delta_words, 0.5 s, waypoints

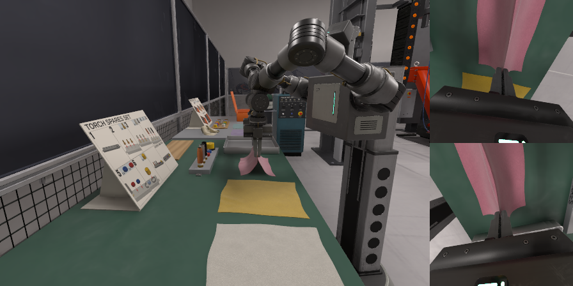R 188 263 1105, 0 100 -1, -99 0 13, 2. L 165 262 909, 0 100 0, 99 0 -13, 2. Base. Camera 349, -1 23 97, 100 3 0

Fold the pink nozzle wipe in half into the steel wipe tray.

R up 45 tipaway 0 close 2 L left 1 up 45 tipaway 0 close 2 B500500500
